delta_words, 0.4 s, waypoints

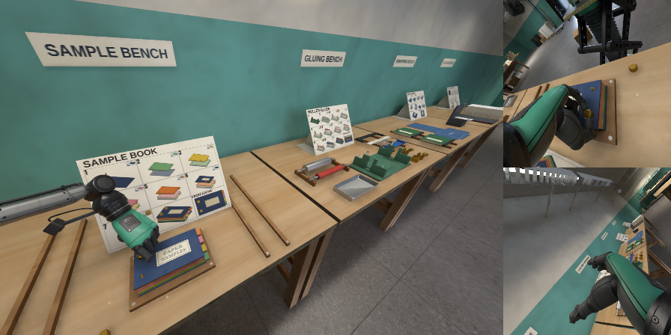R 302 -123 93, -52 -8 85, 84 -20 50, 96, tips 15 -12 123, 21 106 124, 4 106 125, -13 107 122, -28 104 102. L -301 471 277, 1 100 2, -88 0 48, 6, tips 18 -31 106, 19 -61 108, 7 -44 66, -9 -40 59, -21 -40 53. Base. Camera 1336, 1 53 85, 100 -1 0

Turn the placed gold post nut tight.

R near 1 L right 0 cw 6 close 6t501490495i501512494m500499498r500499499l500499498 B500500500
